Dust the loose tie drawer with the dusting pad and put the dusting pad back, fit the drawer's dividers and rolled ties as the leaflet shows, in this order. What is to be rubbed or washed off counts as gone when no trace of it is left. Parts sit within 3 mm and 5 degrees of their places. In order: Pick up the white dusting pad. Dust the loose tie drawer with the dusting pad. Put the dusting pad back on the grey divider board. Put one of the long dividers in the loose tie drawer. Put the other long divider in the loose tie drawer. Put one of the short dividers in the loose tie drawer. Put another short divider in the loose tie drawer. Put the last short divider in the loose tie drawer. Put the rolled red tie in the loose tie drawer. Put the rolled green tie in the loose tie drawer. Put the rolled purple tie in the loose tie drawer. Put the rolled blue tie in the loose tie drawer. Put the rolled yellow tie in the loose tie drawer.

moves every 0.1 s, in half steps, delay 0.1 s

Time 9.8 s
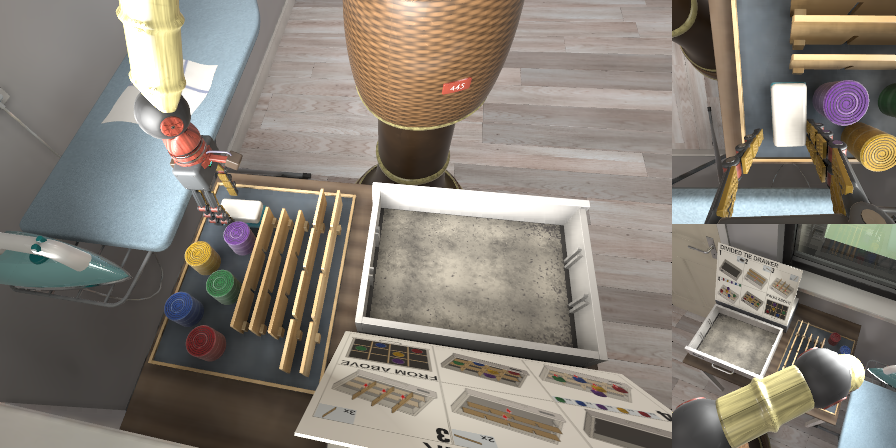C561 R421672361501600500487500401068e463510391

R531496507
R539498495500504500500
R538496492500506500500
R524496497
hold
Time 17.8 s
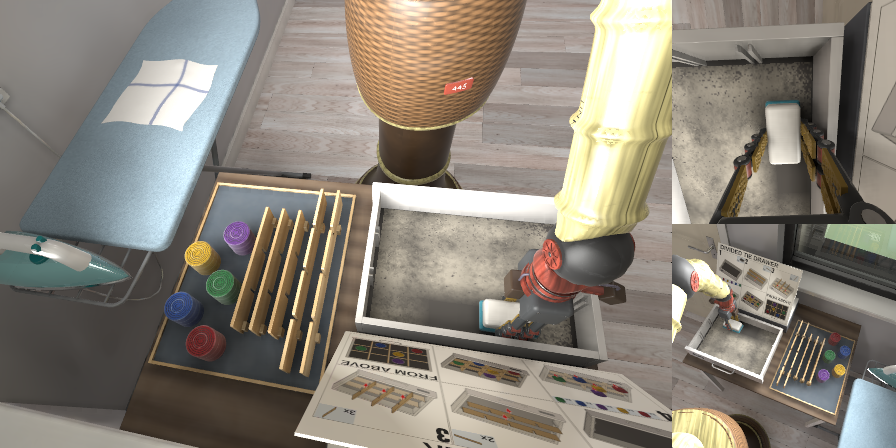C561 R561671292499600500482500402049e554514350

R548504514
R517504534
R477504537
R443504531
R409504526
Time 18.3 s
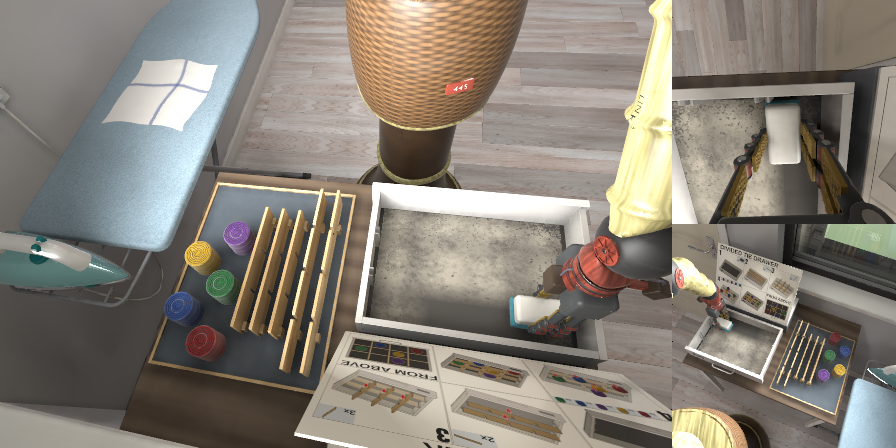C561 R571671294499600500482500402049e561514352

R389504524
R378504525
R378504527
R380504527
R380504527
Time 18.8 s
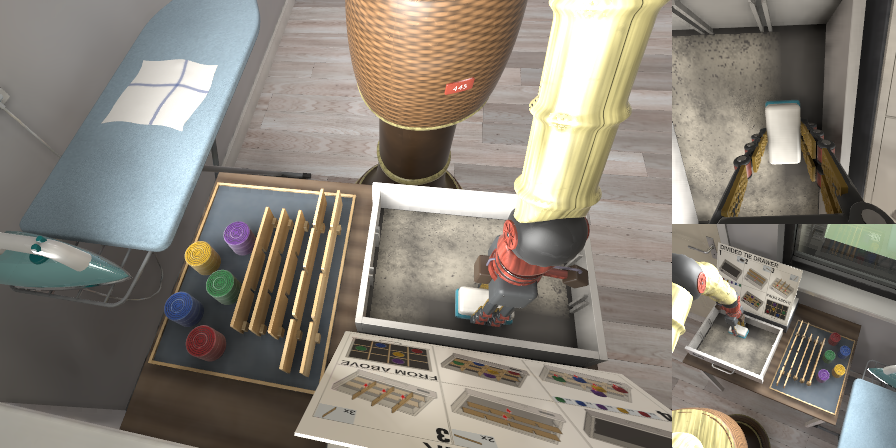C561 R545671299499600500482500402049e544510352

R380504527
R384504527
R400504523
R421504527
R461504555
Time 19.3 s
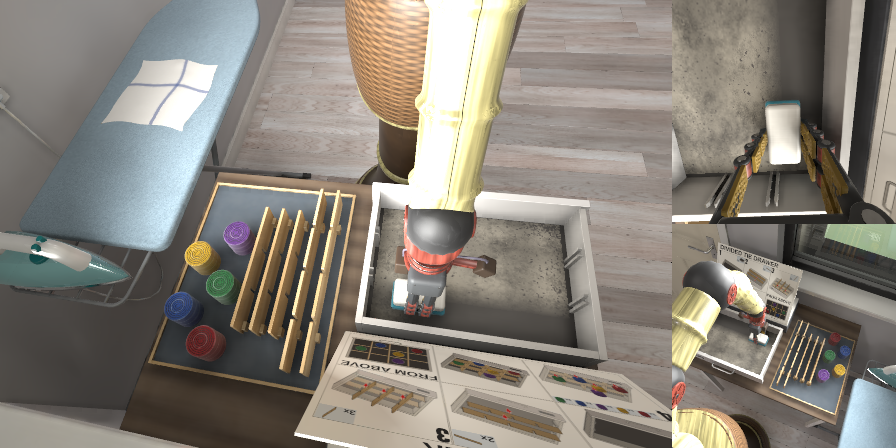C561 R519671304499600500482500402049e526509354

R499504581
R537504565
R565504527
R591504495
R607504483
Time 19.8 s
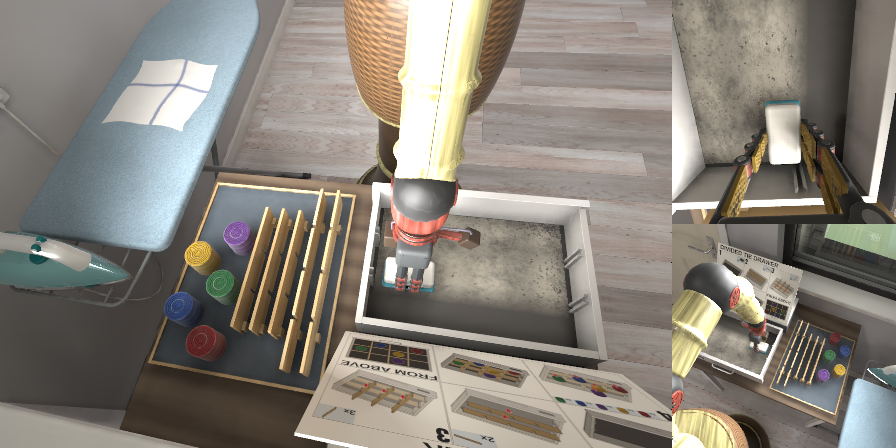C561 R516671315499600500482500402049e526506357

R618504482
R622504483
R621504485
R621504485
R619504485
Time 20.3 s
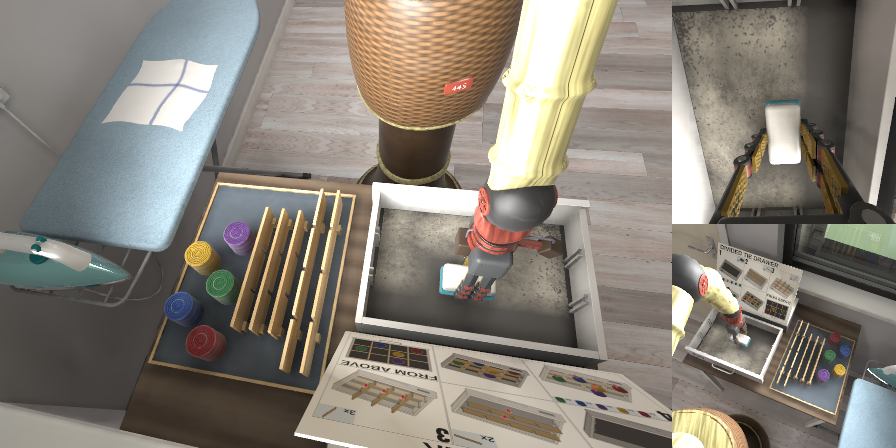C561 R546671309499600500482500402049e545507355

R615504485
R601504488
R580504498
R552504536
R529504573
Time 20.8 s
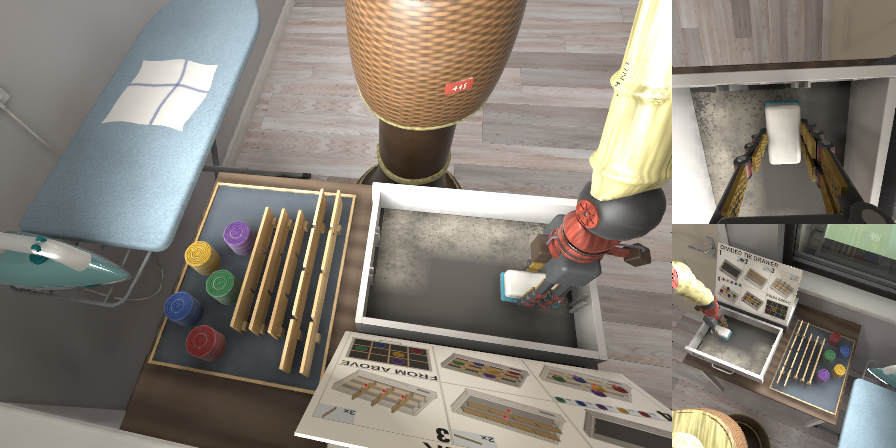C561 R572671305499600500482500402049e562510355

R512502568
R501502538
hold
hold
R493504504
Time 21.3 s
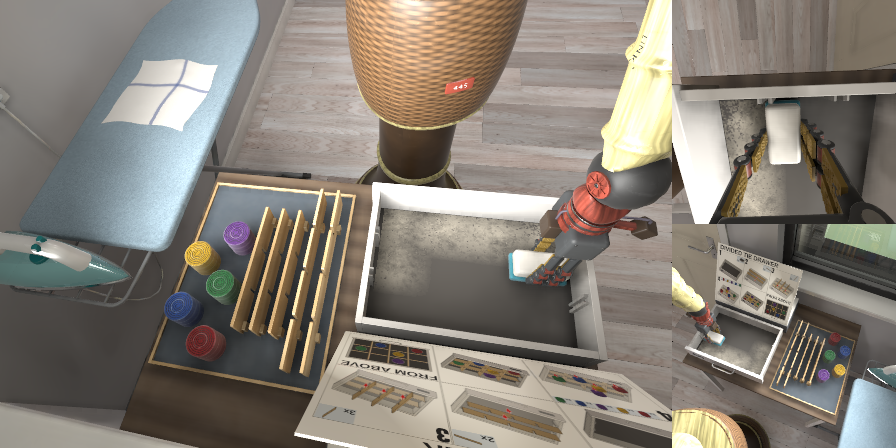C561 R577671315499600500482500402049e566507359

R469502508
R438502513
R407502519
R389502524
R380502527
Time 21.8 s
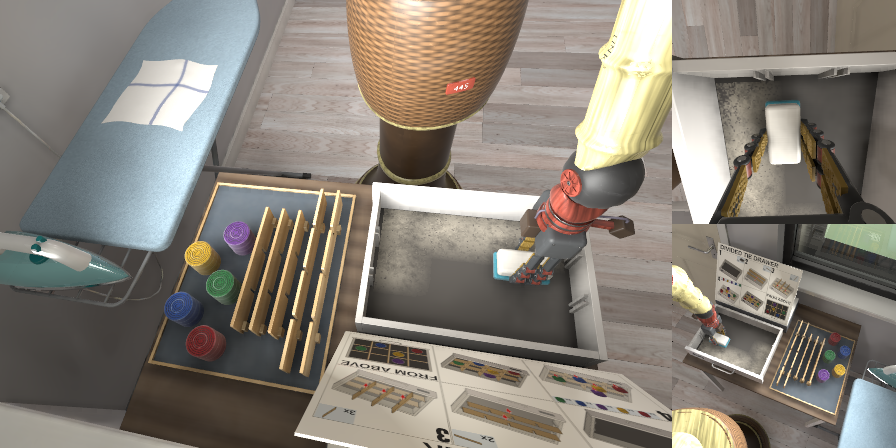C561 R567671316499600500482500402049e559505358

R380504527
R380504526
R380504526
R380502527
R382502526
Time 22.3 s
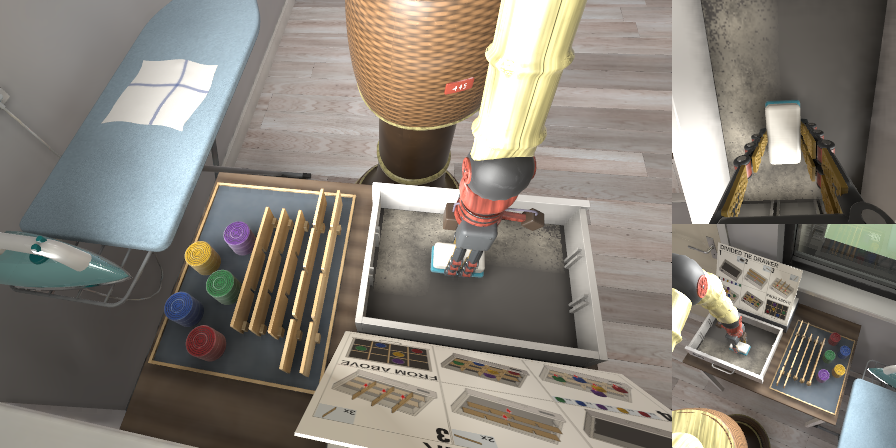C561 R537671322499600500482500402049e539503359

R398502522
R422504525
R462504553
R500504579
R539502566
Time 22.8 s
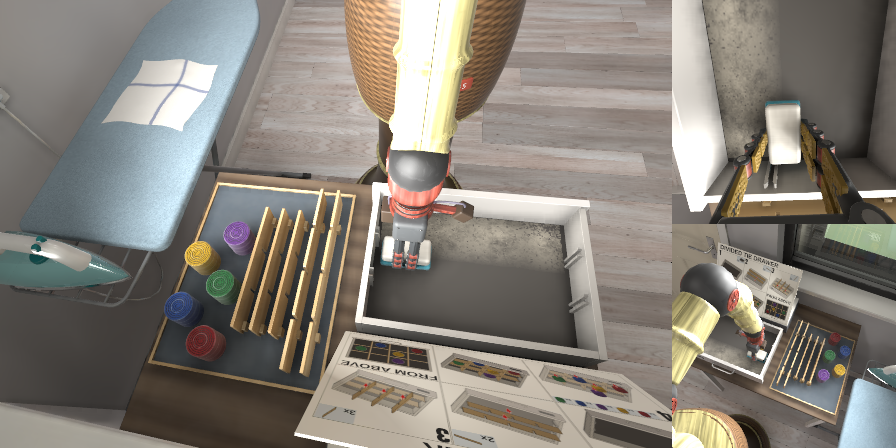C561 R516671327499600500482500402049e523502362

R565502527
R589504495
R607504483
R618504482
R622504483
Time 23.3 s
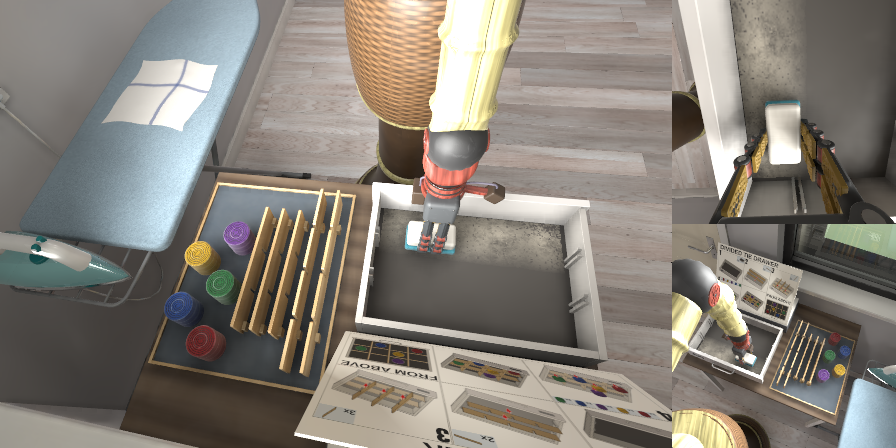C561 R532671334499600500482500402049e535501362

R621504485
R621504485
R620504483
R615504483
R600504487
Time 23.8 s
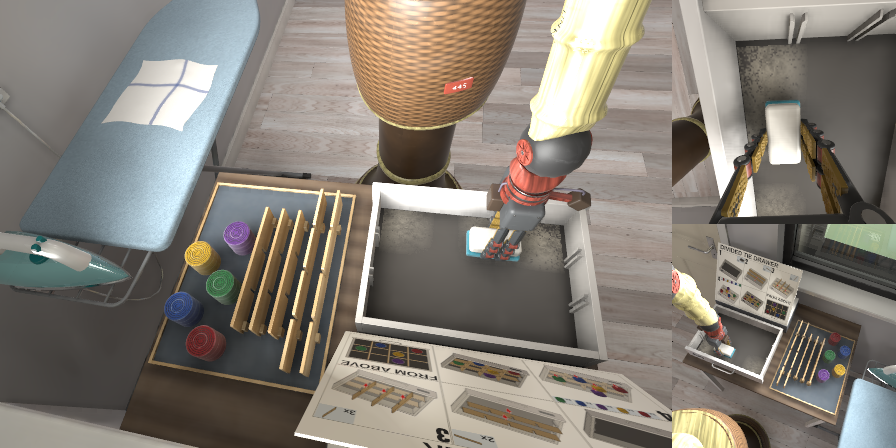C561 R562671328499600500482500402049e557502362

R579502494
R548504514
R518502532
R477502535
R442502529
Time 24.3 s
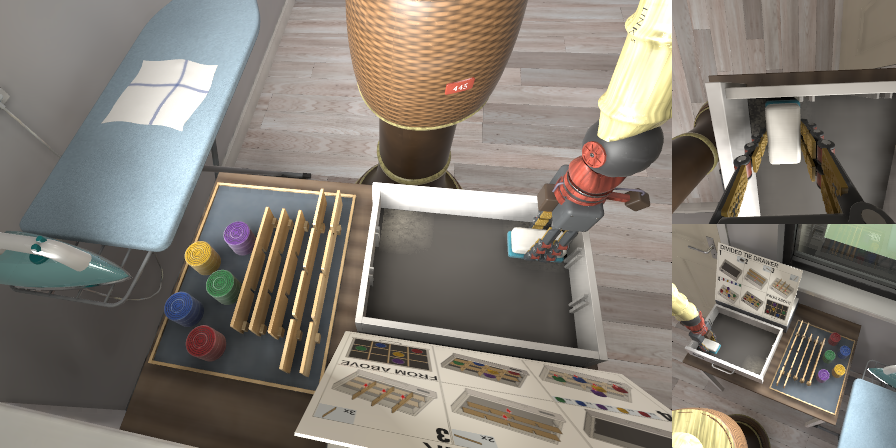C561 R579671328499600500482500402049e569503364

R408502523
R389504524
R380504526
R378504527
R378504527
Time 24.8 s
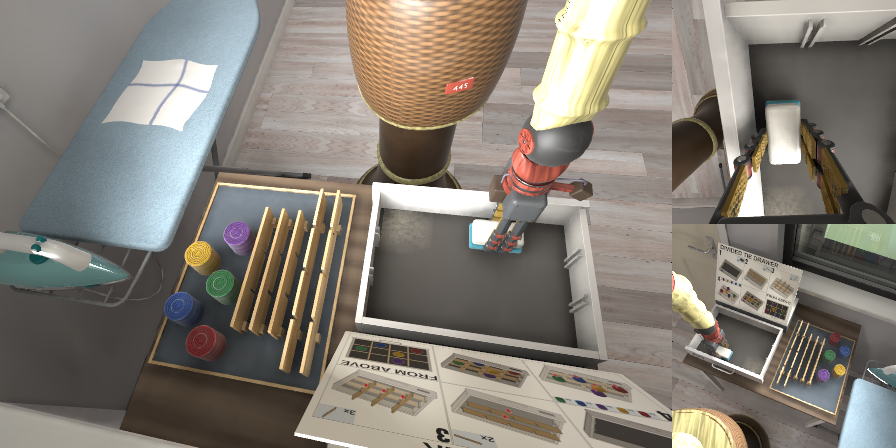C561 R558671333500600500483500402049e554501363

R380504527
R380502526
R384502527
R398502522
R420504518
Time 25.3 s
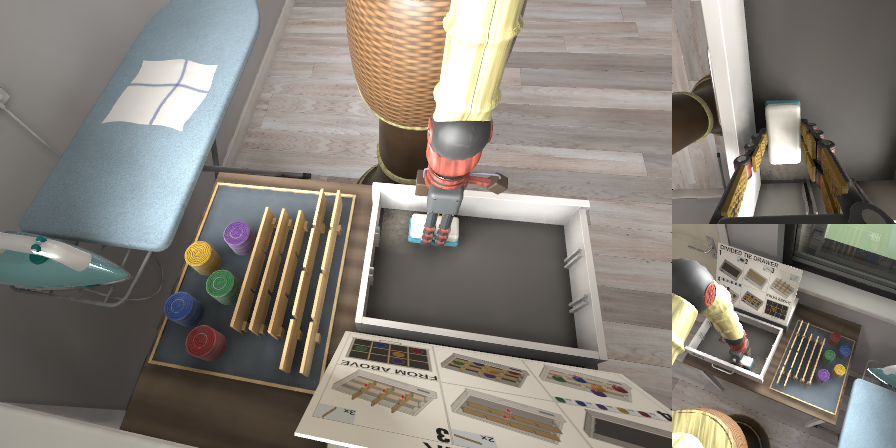C561 R531671338500600500483500402049e532500364

R455504512
R483504508
hold
hold
R502482501
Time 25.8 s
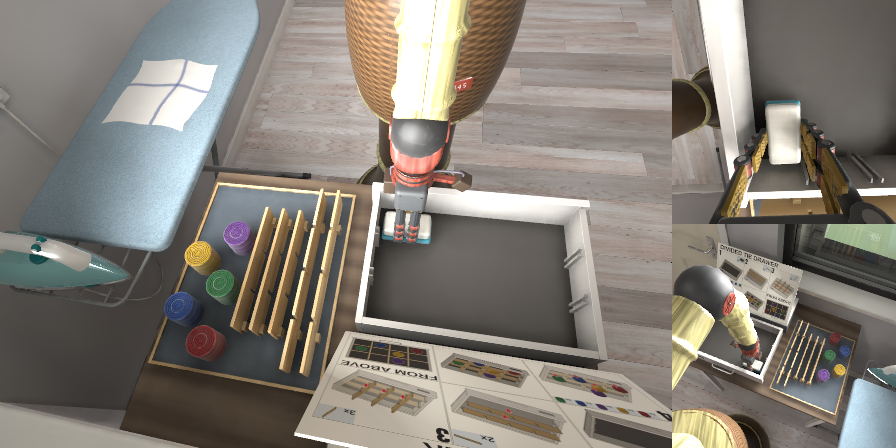C561 R518671341499600500482500402049e524500365

R504462501
R507430496
R507408498
R490400497
R465414505
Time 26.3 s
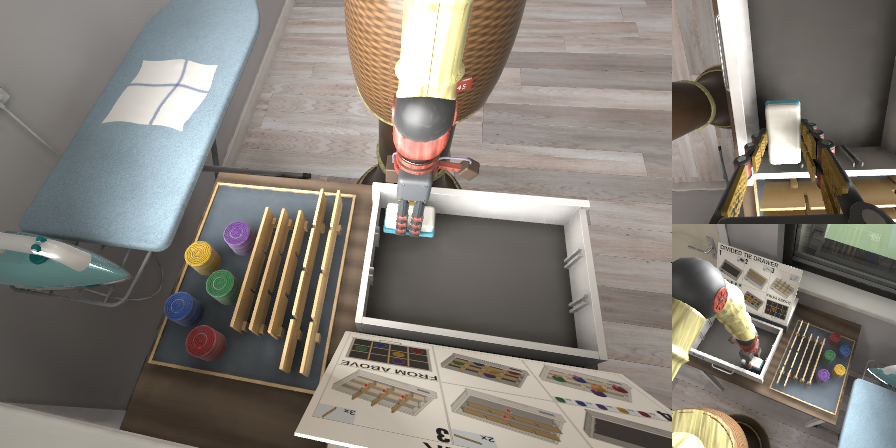C561 R519659340499600500482500402049e526489371

R429448515
R400478523
R385498529
R385500531
R387498532
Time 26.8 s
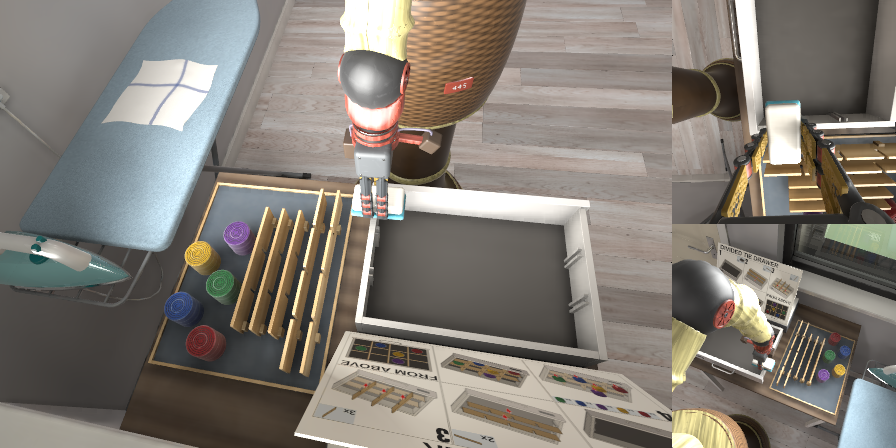C561 R500648344500600501482501402049e515481380

R389496532
R389494532
R389496532
R387498532
R385498529
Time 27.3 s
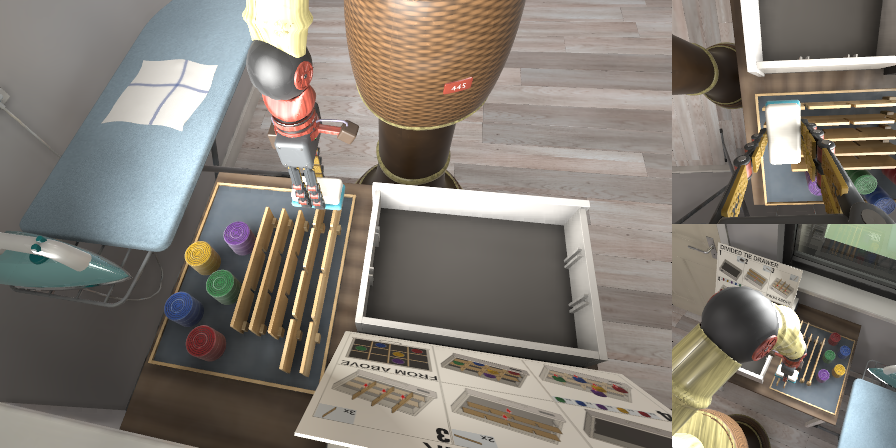C561 R471648351501600501482501402049e497483387

R387496532
R387496532499502502500
R389496532
R389500530
R399520527
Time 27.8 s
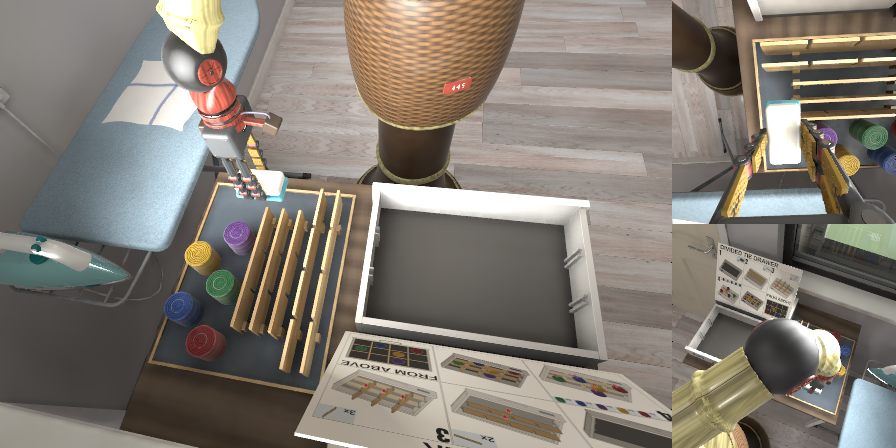C561 R442648359501600500481501402049e481487394

R416546524
R450574515
R481586507
R501576504
R503552503499500502500
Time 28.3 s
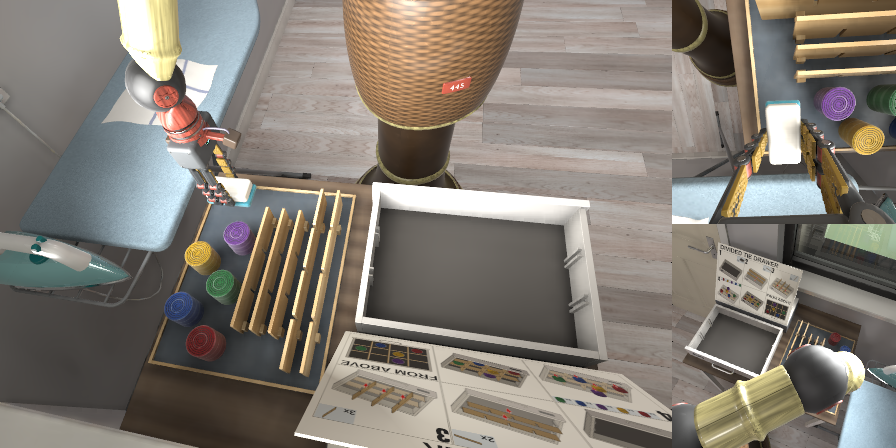C561 R424662363501600501481501402049e468502394

R503534503
R501526502
R501514502
hold
hold
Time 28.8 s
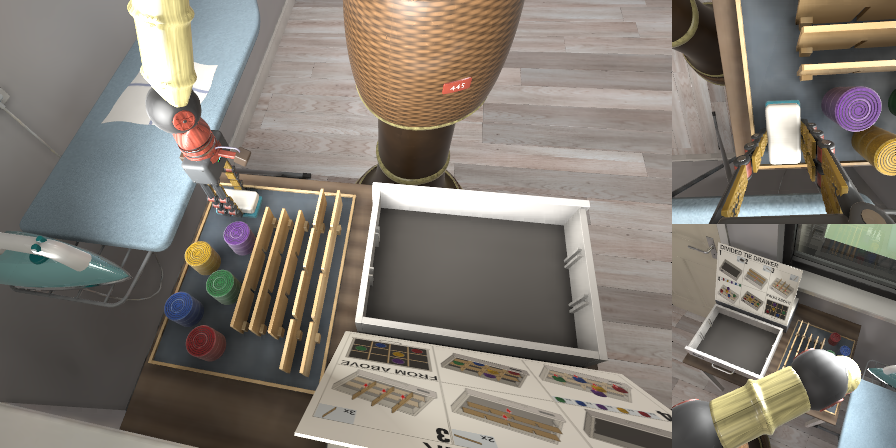C561 R425672364500600501481501402049e465509392

hold
R501500502500500500517
hold
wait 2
R502498501
hold
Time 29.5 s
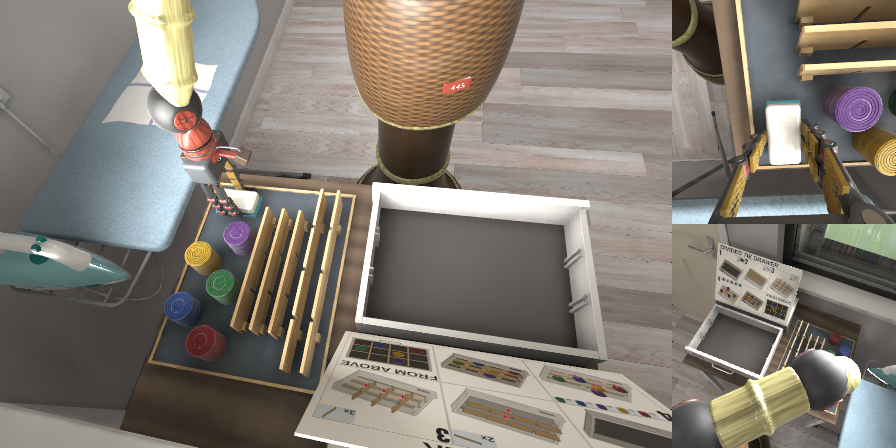C561 R425672364500600501481501402057e465510392

hold
hold
R501494502
R501480502
R501462502
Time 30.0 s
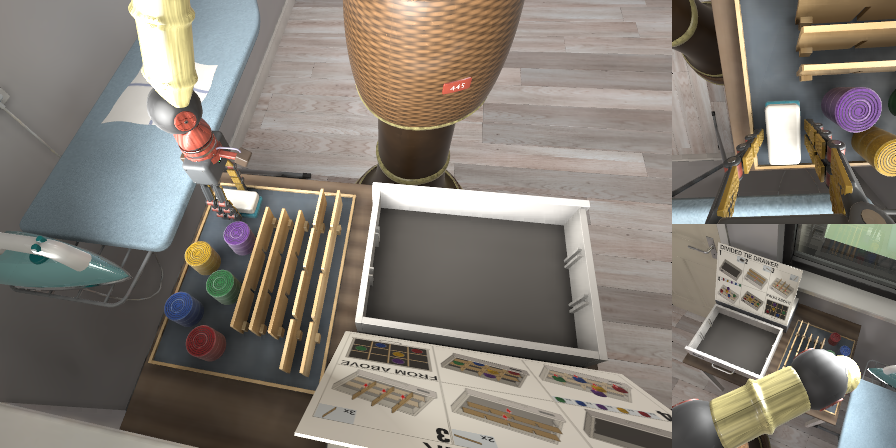C561 R425672363500600501481501402066e465510392

R501436502
R504420501500498500500
R515414490500488500500
R527422479501476498460
R539450467501468498460
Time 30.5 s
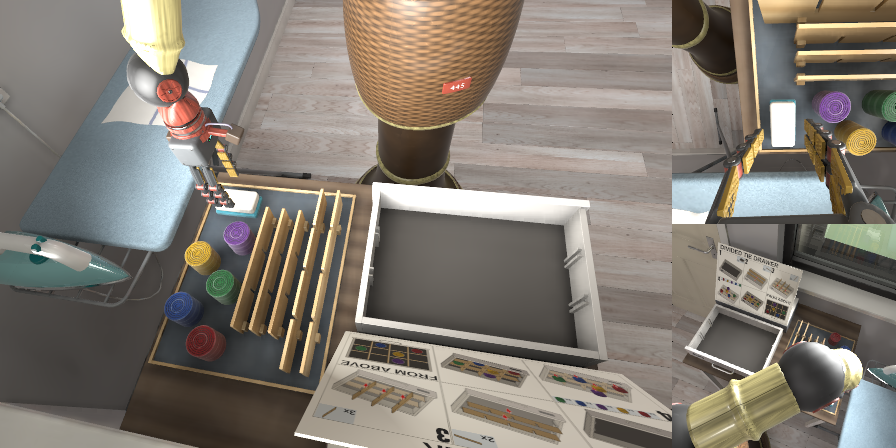C561 R427655362499600500487500401066e471497395

R544478463501462498460
R549496462501460498500
R547496460500458500460
R549496462500460500463
R550496463500460500500
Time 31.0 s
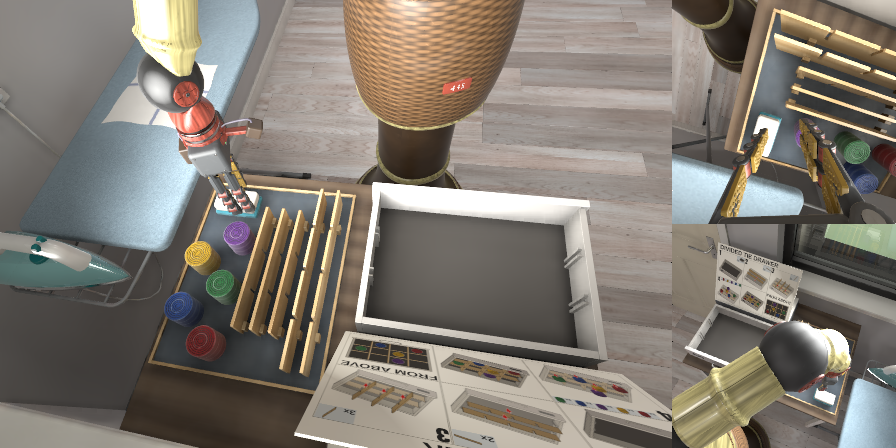C561 R437650352500600501521501402047e479492390

R549496462498460499500
R549498462498460499500
R547498461498460499500
R547498461500460500500
R547496461500460500500
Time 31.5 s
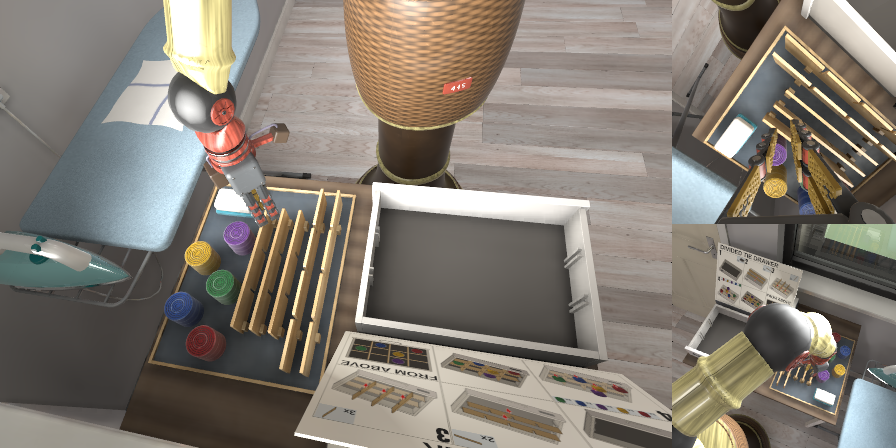C561 R448651342499600501551501414022e486492384

R549496462500460500500
R549496462499458498500
R547496461499458498500
R547496461498460499500
R547496461500460500500
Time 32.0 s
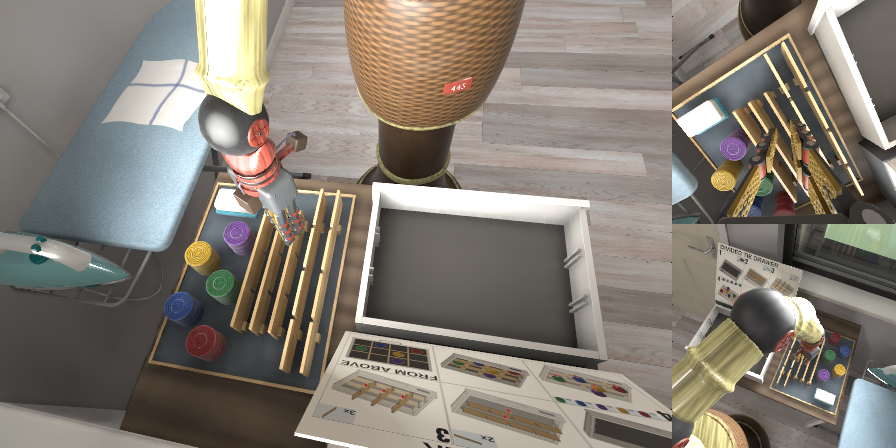C561 R461651331500600501581501441022e493492378

R549496462500460500500
R546496463498460499500
R543498467498464499500
R537500471498468499500
R527502479500478500500
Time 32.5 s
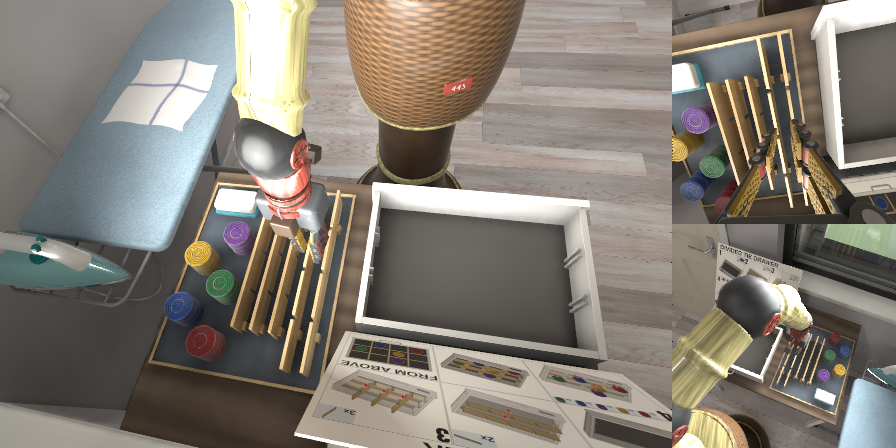C561 R472651321499600501595501469022e500493372

R518502487500486500500
R510504495500492500500
R505502497498496499500
R502500501
hold
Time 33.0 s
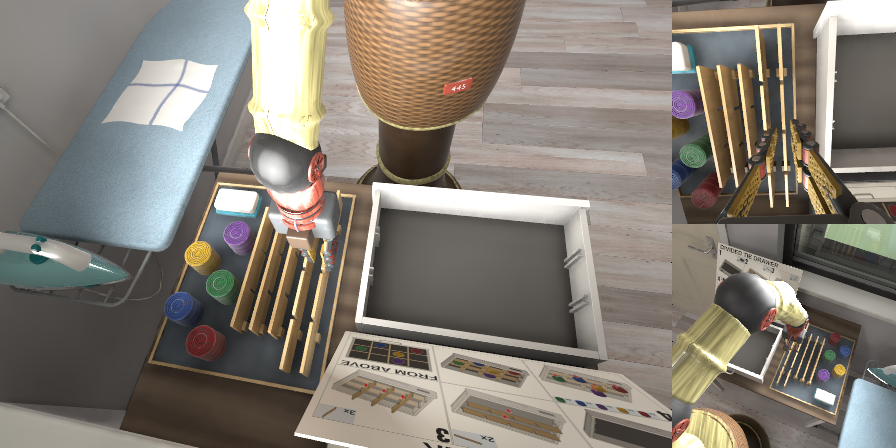C561 R476652317499600501598501482022e503495369

hold
hold
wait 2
R500512494
R498530487
R499546489501500498500
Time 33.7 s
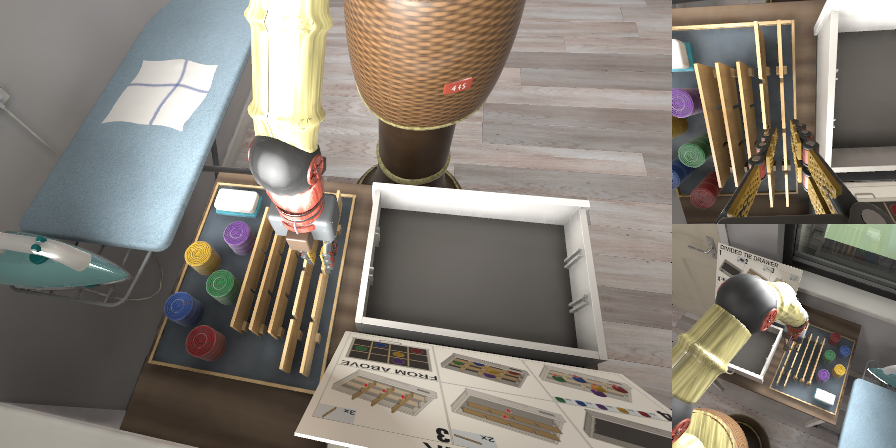C561 R476654316499600500598501482022e502496369

R500550494
R500546500
R501538502
R503520505
R503506503
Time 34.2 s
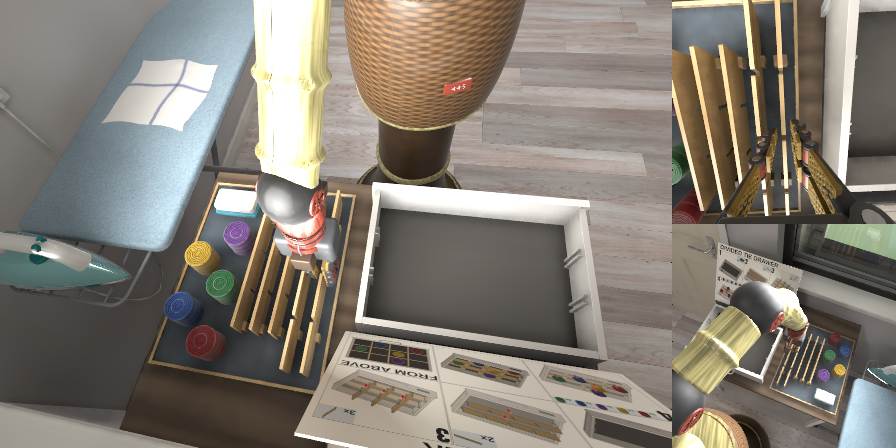C561 R475667315500600501598500481022e500506364

hold
R501496502500500500478
hold
hold
hold
hold
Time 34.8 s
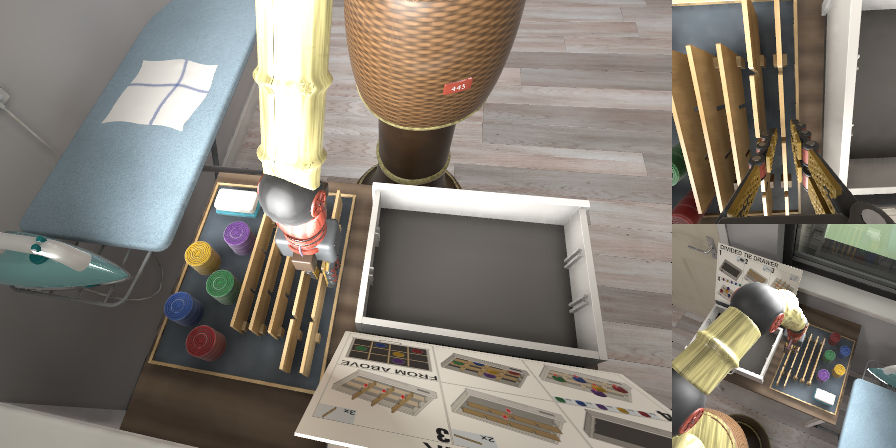C561 R475667315500600501598500481021e500507364

hold
hold
hold
hold
hold
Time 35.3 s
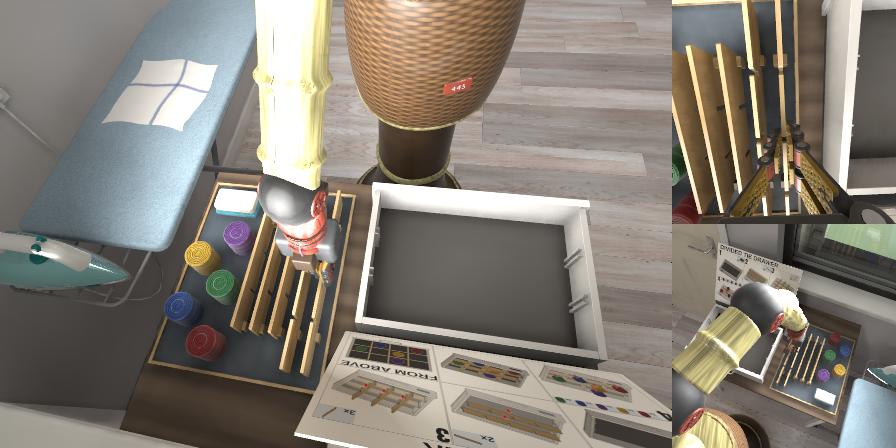C561 R475667315500600501598500482006e500507364

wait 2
R501478502
R501458502
R502432501
R503416503
R510404501499506502500
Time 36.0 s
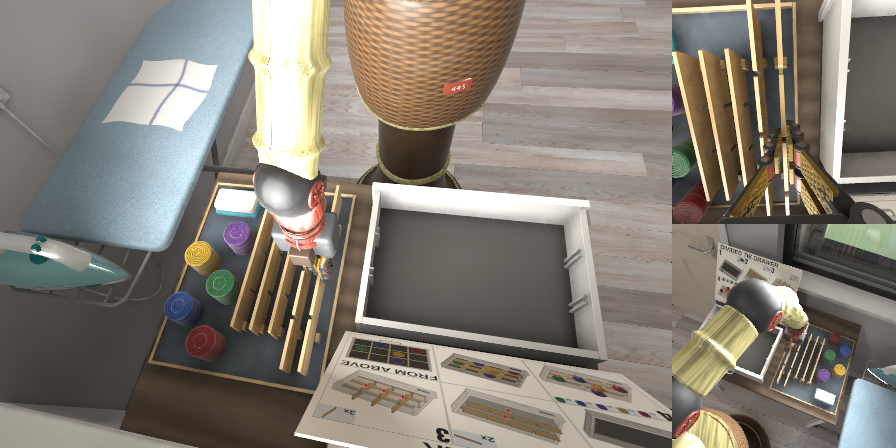C561 R475660315500600501598500481006e501502366

R521406500500514500500
R540434497500524500500
R552466494502532501500
R560492495502538501500
R559496490500538500500
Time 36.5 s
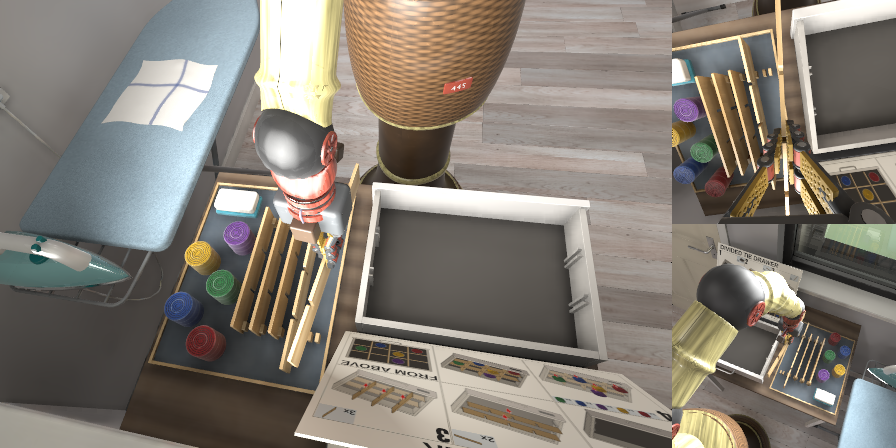C561 R482642314499600500594501466006e508488371

R560496495499538498500
R559494496498538499500
R559494496500538500500
R560496495500538500500
R559496492500538500500
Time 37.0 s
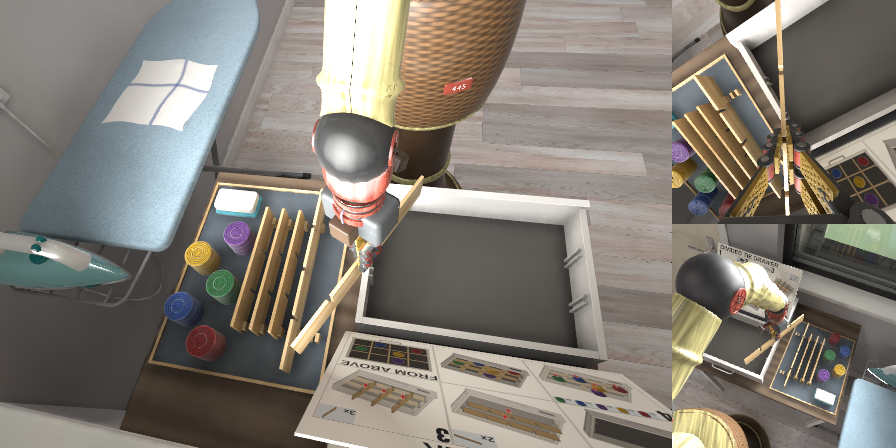C561 R497642312498600500577501436006e517487370

R559496492498538499500
R558496494499538498500
R559496496501538498500
R559496496500538500500
R560496495500538500500
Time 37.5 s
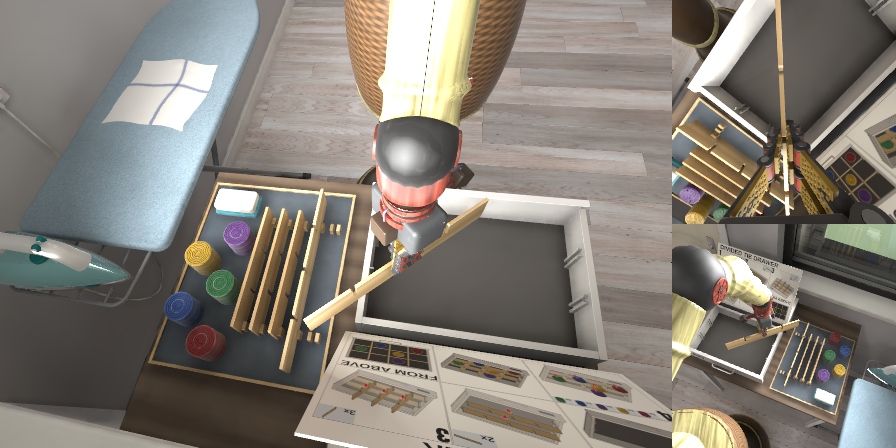C561 R512642309499600501551501414006e525486368

R560498495498538499500
R560498495499538498500
R560496495501538498500
R558496494500538500500
R558496494500538500500
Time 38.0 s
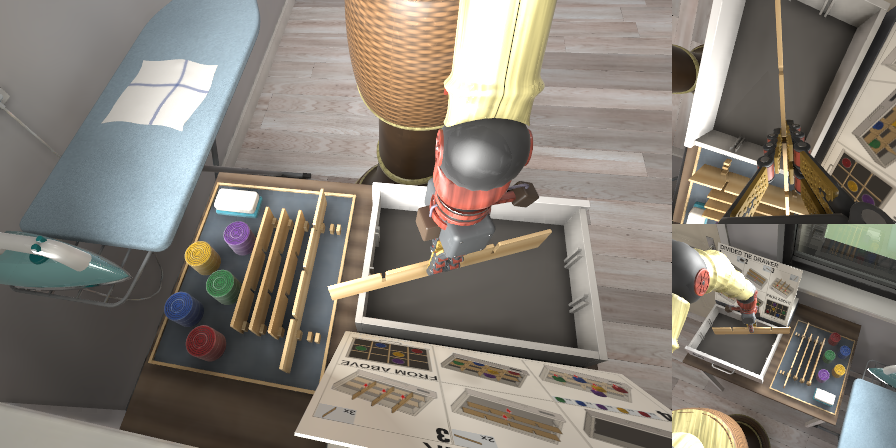C561 R527642307499600501519501402006e534486367

R558496494498538499500
R552498494498534499500
R543504496500528500500
R530510498501518498500
R517512499499512498500
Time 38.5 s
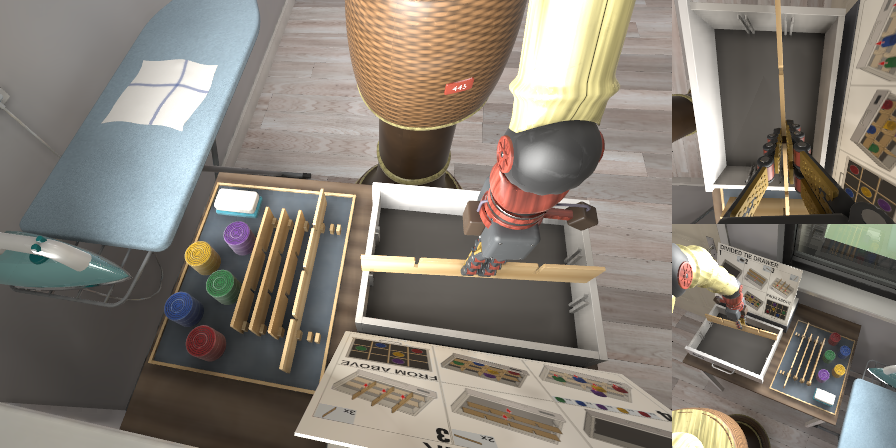C561 R541643305498600501488501401006e542487366

R506512502
R501508502500502500500
hold
hold
hold
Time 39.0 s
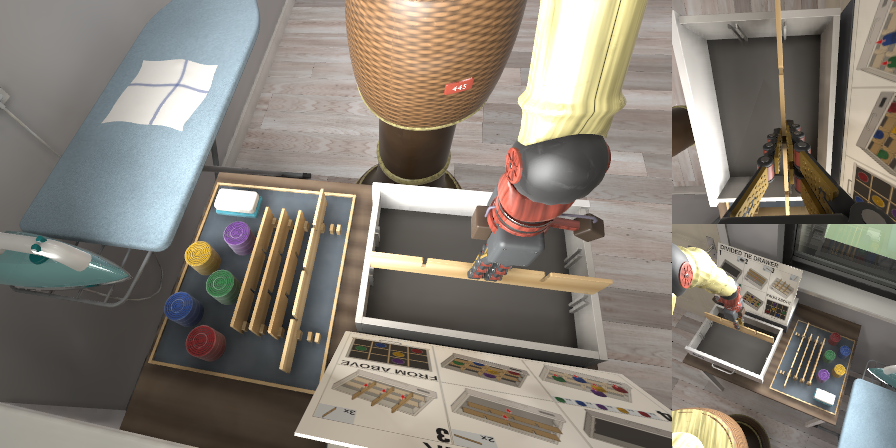C561 R543646305499600501482501402006e543490364

hold
hold
R498498501
hold
hold
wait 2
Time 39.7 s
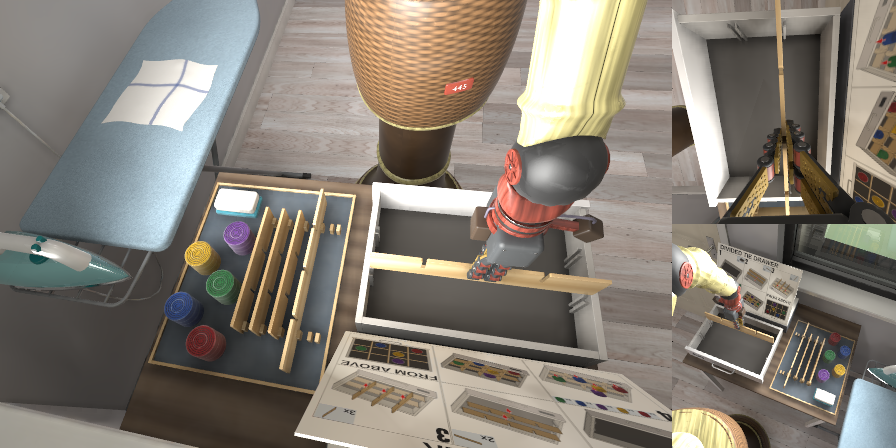C561 R543646305499600501482501402006e543490364

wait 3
R499506502
R499516502498502499500
R499526502
R500526500498500499500
R499530502
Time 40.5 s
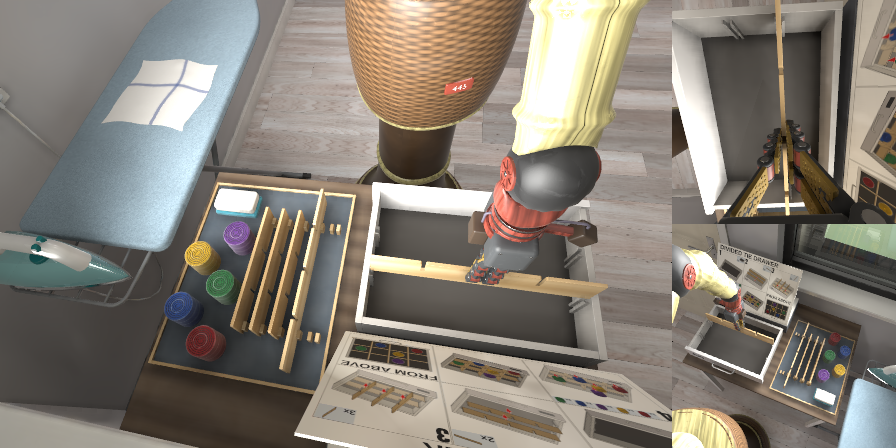C561 R543651305499600501481500402006e543492363

R499530502
R499536504
R499540502
R499538502
R499534504
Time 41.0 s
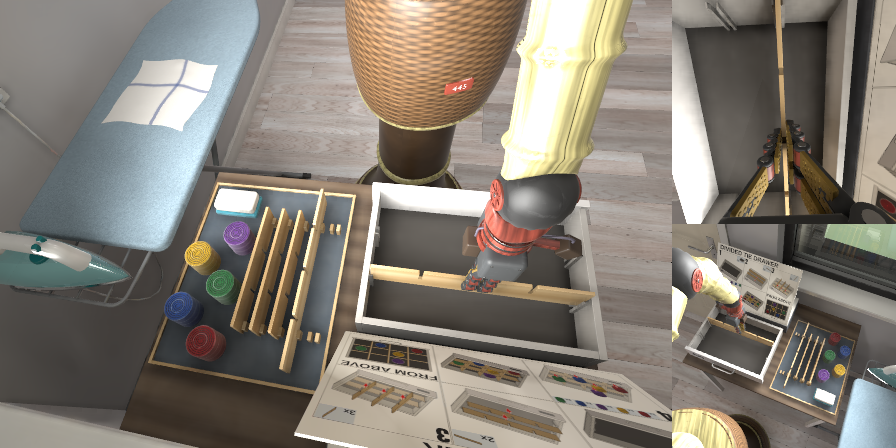C561 R543661304499600500482500402006e543499359

R499528502
R499522502
R501510502
hold
hold
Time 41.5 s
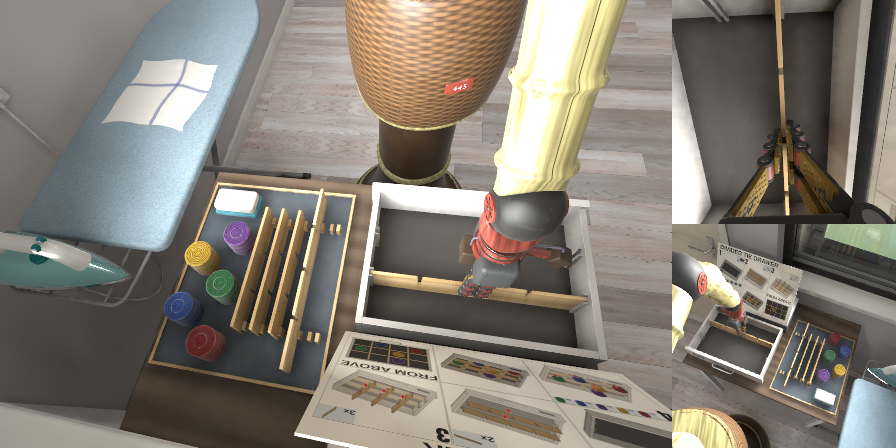C561 R543666304500600500482500402006e543505356

R499496502
hold
hold
hold
R499496502500500500514
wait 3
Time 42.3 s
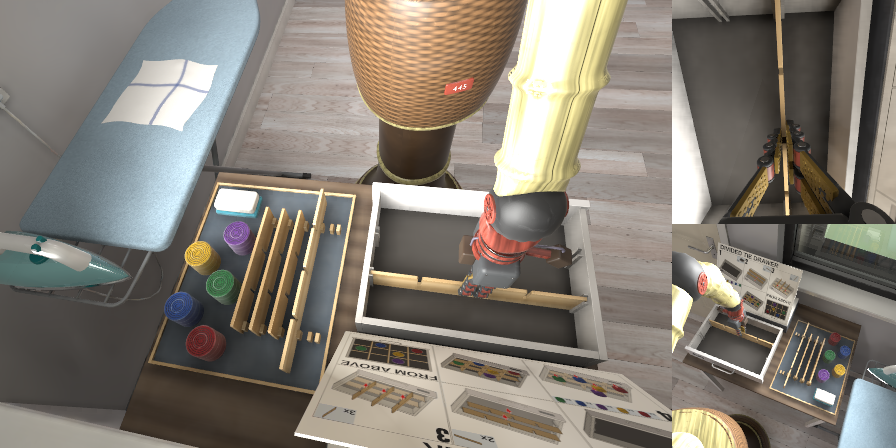C561 R543666304500600500482500402006e543505356

hold
hold
hold
hold
R501492502
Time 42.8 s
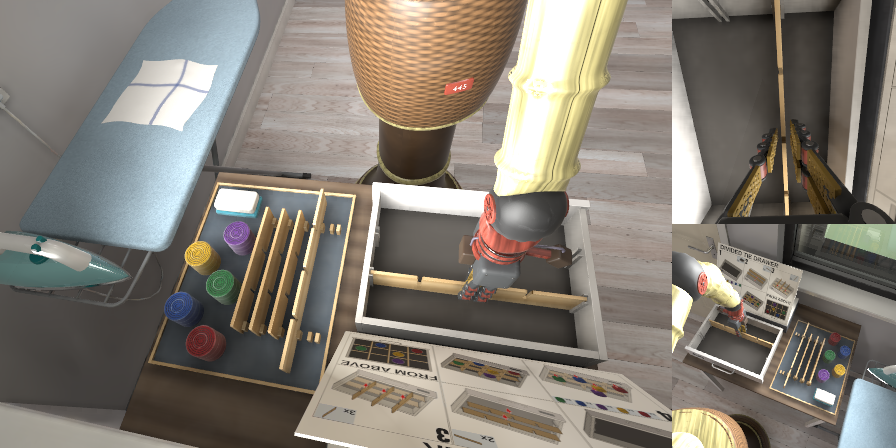C561 R543666304500600500482500402020e543505356

R501478504
R499460504
R497438503
R488428505498492499500
R464434508500478500500
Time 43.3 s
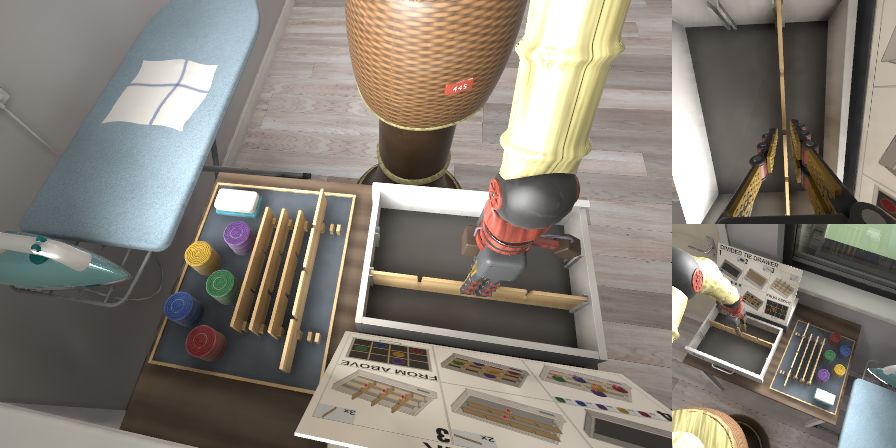C561 R543659305500600500482500402020e543499359

R444454513502468501503
R432476512502462501500
R432492512500460500500
R432498513500460500500
R433498514500462500503
